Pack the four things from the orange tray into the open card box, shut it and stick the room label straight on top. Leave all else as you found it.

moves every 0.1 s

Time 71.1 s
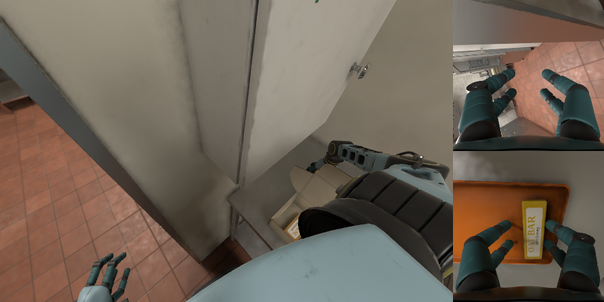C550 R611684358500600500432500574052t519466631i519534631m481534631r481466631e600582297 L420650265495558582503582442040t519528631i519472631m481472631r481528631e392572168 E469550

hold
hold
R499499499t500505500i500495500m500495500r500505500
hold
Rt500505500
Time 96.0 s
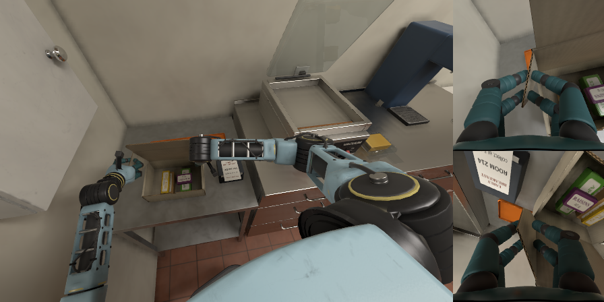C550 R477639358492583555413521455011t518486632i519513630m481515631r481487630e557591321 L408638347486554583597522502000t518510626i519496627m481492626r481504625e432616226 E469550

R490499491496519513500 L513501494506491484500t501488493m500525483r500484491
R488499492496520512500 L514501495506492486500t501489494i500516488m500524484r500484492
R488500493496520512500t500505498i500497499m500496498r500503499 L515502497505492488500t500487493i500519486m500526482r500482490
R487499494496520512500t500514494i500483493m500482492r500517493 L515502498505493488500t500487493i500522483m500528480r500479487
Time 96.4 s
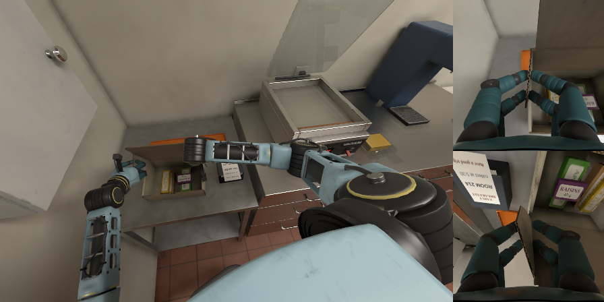C550 R473640356492585553403506477013t518485632i519514630m481514630r481486630e554595319 L412638345486552584599505513000t519508625i519494627m481493626r481505625e440617225 E469550

R487499495496520512500t500525487i500469482m500469482r500531482 L515501500505493488500i500524481r500478486
R488499496496520512500t500530481i500464473m500464473r500536473 L514501500505493488500i500526480r500477485
R489499497497519512500t500525485i500470477m500468476 L513501501505493489500
R490499495499517511500t500524485m500470477 L512502499506494490500
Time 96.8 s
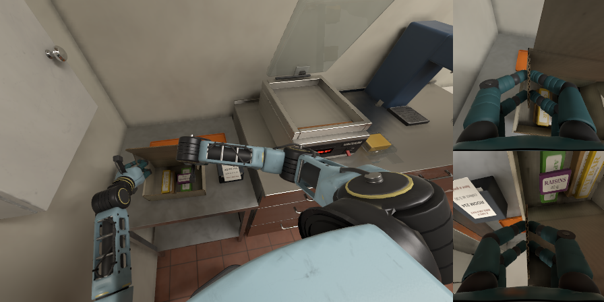C550 R470640355493586551400491501000t518492629i519504627m481505627r481493628e549598317 L415638345486550585597489522000t519507625i519493627m481494625r481506626e447617225 E469550

R492501493501514510500 L512505497508496492500m500526481e506502491
R494504488507508508500i500470476r500534473 L510509491512498496500t500490494i500528479r500475484e499505480
R497507484512503506500t501523486 L507512485516500501500i500529478m500525483
R500509481515499504500 L506515481518502505500t500491495
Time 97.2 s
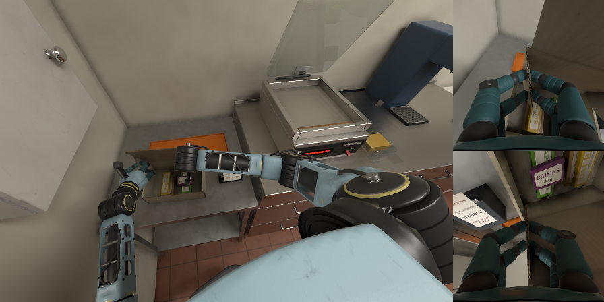C550 R469642352493581558402483511000t518492629i519504627m481505628r481492628e549601314 L417640343485542590595479525000t519506625i519492628m481495625r481507626e448619220 E469550

R502510481516497502500 L505515481518502508500i500529477
R504511482516493499500 L503516482516503511500
R505511484515490495500e507502498 L501516484515503513500r500474483
R507512486515488492500 L499516485514503515500i500530476
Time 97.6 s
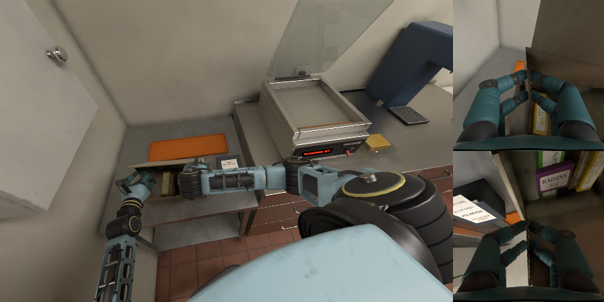C550 R470646347490568572401485501000t519492629i519504627m481505628r481492628e552603312 L417645338484523596597484520000t519506625i519492628m481495625r481507626e443620211 E469550

R507511487514488491500 L498514486513503515500t500493496i500524483m500519488r500480488
R507508490510490492500 L498510489509502513500t500498499i500509496m500507497r500493497
R505504494506493493500 L499505493506502509500t500499500i500500501m500501500r500500501
R504502497502495495500 L500501497503501506500t500499500i500501500m500501499r500499500
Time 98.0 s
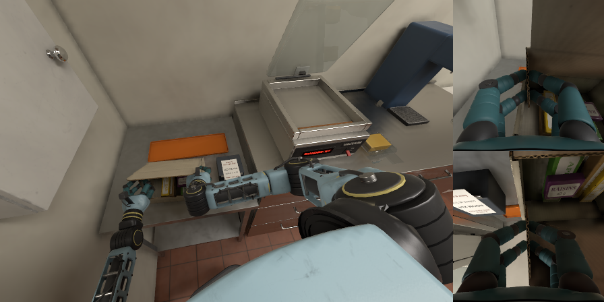C550 R472648344488559580401496488000t519492629i519504627m481505628r481493628e554603311 L416648334484510598599495516000t519507625i519491628m481493626r481508626e437620208 E469550

R502500499501497496500 L500501499501501504500i500501499r500499500
R502500499500497497500 L500507502500503502500t500499499
L500514504500506501500
Rt500522487m500470476r500534472 L499521505500508499500t500499499m500504499r500498499
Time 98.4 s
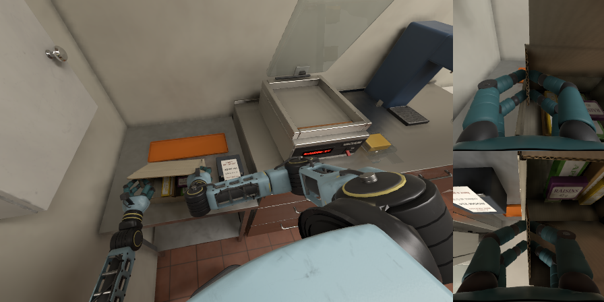C550 R473649344487559580401499485000t519493628i519505627m481505628r481493628e554602312 L416650335487509599599498513001t519507625i519490628m481492626r481508627e433619209 E469550

L498522505500508499500i500503498m500504498
L498516503500506499500i500504498m500505498
Lt500498499r500498498
Li500504499m500505498r500497498
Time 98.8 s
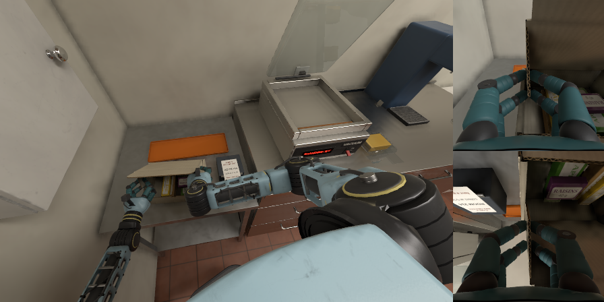C550 R473649344487560579401499485000t519493628i519505627m481505628r481493628e554602312 L416656337494508600600497506000t519507625i519491628m481492626r481508627e426617214 E469550

Lm500506498
Lt500497499i500504499m500506497
Lt500504501i500496500m500499499r500504500
Rt499521488i500469475 Lt500513503i500489501m500491502r500511502
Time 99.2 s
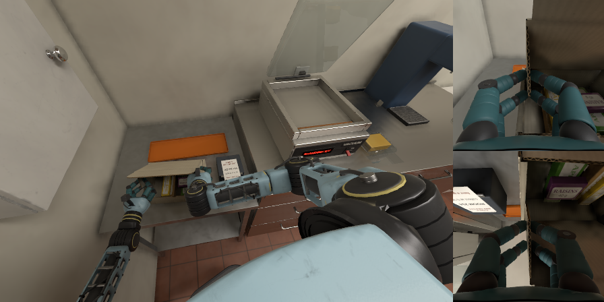C550 R473649344488560579401500485000t519493629i519505627m481505628r481493628e554602312 L416656337495509599600497505003t519509626i519490628m481492625r481510626e425617214 E469550

Lt499518505i500484502m500485504r500516503
Li500487503m500482505r500513504
Lt500507503m500484504
Lt500502501m500493502
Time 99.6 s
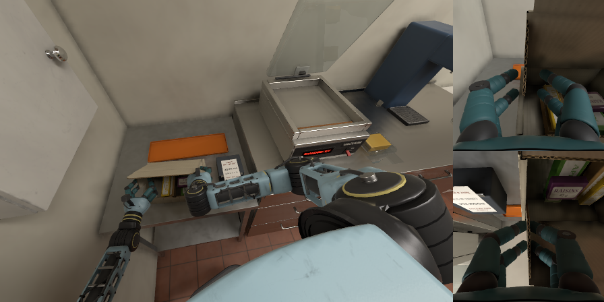C550 R473649344487559579401499485000t518493629i519505627m481505628r481493628e554602312 L416656337495509599600497505033t519525631i519476631m481474631r481524630e425617214 E469550

Lm500499501
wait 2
R501499500499500499500 L500499501500501500500
R500498503497500499500t500520489r500535471 L500499503
R500497505494499499500 L499499506500502500500r500501500
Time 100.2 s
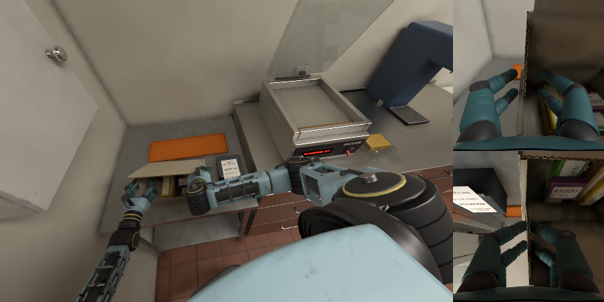C550 R473649345488561578401500485000t518493629i519505627m481505628r481493628e554602312 L416656337496509600600497505033t519525631i519475631m481475631r481524631e425616215 E469550

R501496507492499500500 L499499508500502500500
R501496508491499500500 L499499509500503500500
R501496509491500500500 L500499509500503500500
R501497509491500499500 L500499509500503500500
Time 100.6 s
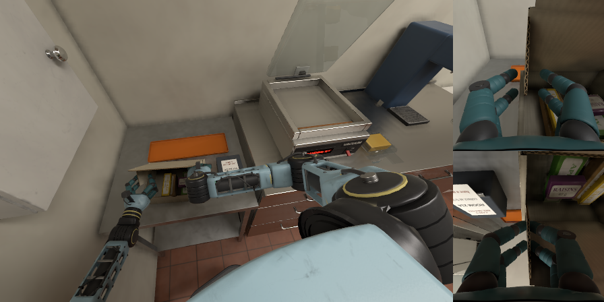C550 R473648347488569571401498485000t518492629i519505627m481505628r481493628e555600314 L415656341498509600600497502033t519525631i519475631m481475631r481525631e422615218 E469550

R501497509491500500500 L500499509
R501497509491499500500 L500499509500503500500
R501497509491499500500 L499499509
R500497508492499500500 L499499508500503500500
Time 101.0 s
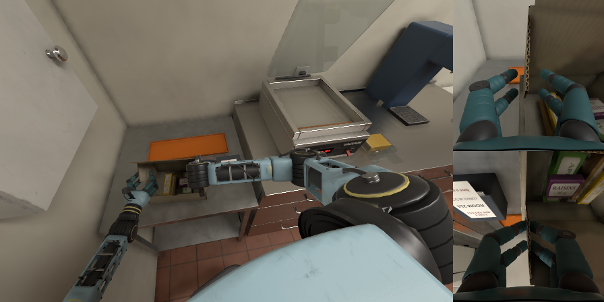C550 R473648351488577563401497485000t518492629i519505627m481505628r481493628e556598316 L415656344502508600600497499033t519525631i519475631m481475631r481525631e421613223 E469550

R500498506493500500500 L499498506
R500498503 L500498503
hold
Rt500520489i500469474m500469475
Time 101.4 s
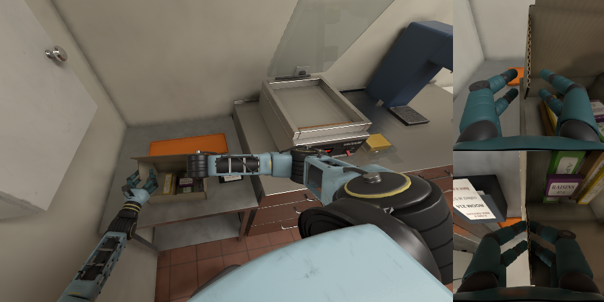C550 R473648352488581557401496485000t518492629i519505627m481506628r481493628e556597317 L415656346503508600600497497033t519525631i519475631m481475631r481525631e420612226 E469550

hold
hold
R501499498 L501499498 B501500500
R503499496 L503499496 B503500500
R505500493 L504500493 B507500500
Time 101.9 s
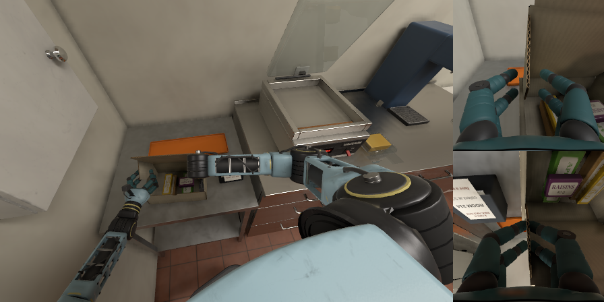C550 R473647352488581557401496485000t518492629i519505627m481506628r481493628e556597317 L415656346503509600600497497033t519525631i519475631m481475631r481525631e420612226 E469550

R506500490 L506500490 B510500500
R507500488 L507500488 B513500500
R508500486 L508499486 B514500500
R508500486 L509500485 B514500500
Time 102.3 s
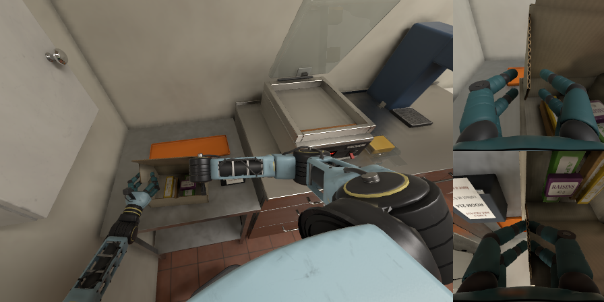C550 R475647349488581557401496485000t518492629i519505627m481506628r481493628e558598316 L417656342503509600600497497033t519525631i519475631m481475631r481525631e420614221 E469550

R508500487 L508500486 B512500500
R507500488 L507499488 B510500500
R506500491 L505499491 B507500500
L504499494 B504500500
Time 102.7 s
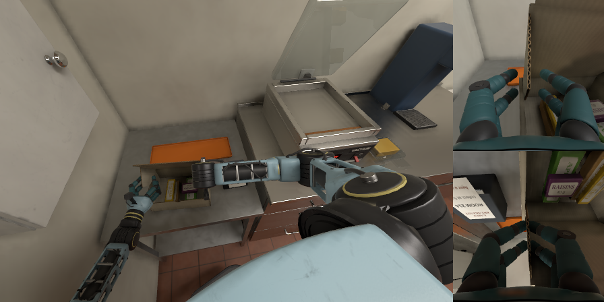C550 R478648345488581558401496485000t518492629i519505627m481506628r481493628e561598315 L420656338503509600600497497033t519525631i519475631m481475631r481525631e422615216 E469550

R502499496
Rt500519490m500468474r500534470
R501499498
hold
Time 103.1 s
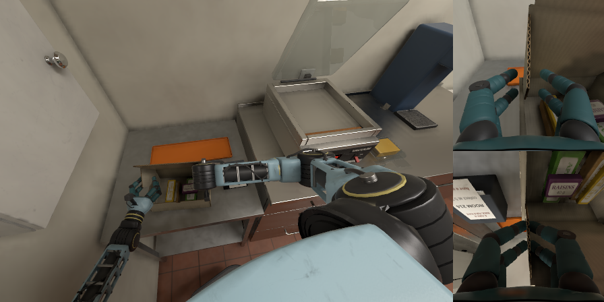C550 R478648344488581558401496485000t518492629i519505627m481506628r481493628e561598315 L420656338503509600600497497033t519525631i519475631m481475631r481525631e422615215 E469550

L500499499
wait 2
R501499499500500500500 Lt500498500i500502500m500502500r500498500
Rt500518491i500470475m500469475r500534471 Lt500495500i500505500m500505500r500496500
hold
Lt500495500i500505500m500505500r500496500
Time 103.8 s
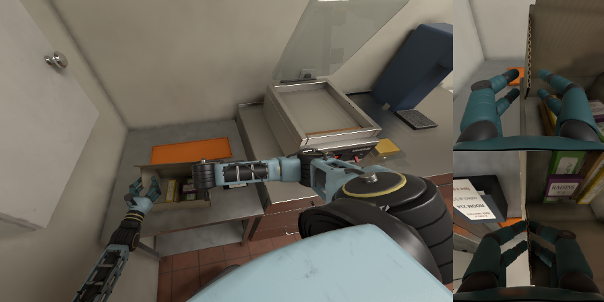C550 R478648344489581557401496486000t518492629i519505627m481506628r481493628e561598315 L420656338503509600600497497026t519521631i519479631m481478631r481522631e422615215 E469550

Ri500470476m500470476 Lt500495500i500505500m500505500r500496500
Li500505500m500505500r500496500
Lt500495500i500505500m500505500r500496500
Lt500495500i500505500m500505500r500496500
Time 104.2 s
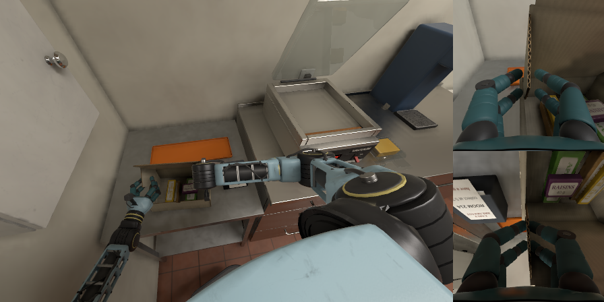C550 R478648344489581557401496486000t518492629i519505627m481506628r481493628e561598315 L420656338503509600600497497016t519516631i519484631m481483631r481518631e422615215 E469550

Li500505500m500505500r500496500
Lt500495500i500505500m500505500r500496500
Rt500517492r500533472 Lt500495500i500505500m500500499r500496500
Lt500495500i500505500m500499499r500496500
